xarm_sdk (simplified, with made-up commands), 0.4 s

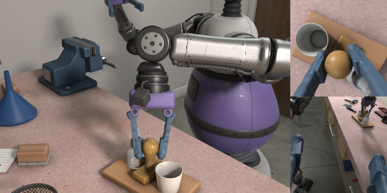R 412 -56 247, -31 91 -27, 95 29 -9, 100. L 414 586 80, 7 34 -94, 99 -11 3, 28. Camera 489 1107 447, -11 -90 -42, -99 12 0
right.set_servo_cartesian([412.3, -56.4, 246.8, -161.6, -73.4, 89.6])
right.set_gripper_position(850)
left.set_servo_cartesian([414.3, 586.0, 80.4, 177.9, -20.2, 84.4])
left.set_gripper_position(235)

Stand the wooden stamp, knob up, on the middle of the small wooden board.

right.set_servo_cartesian([412.4, -56.2, 246.7, -161.6, -73.4, 89.5])
left.set_servo_cartesian([414.3, 586.1, 79.4, 177.8, -20.2, 84.4])
left.set_gripper_position(448)
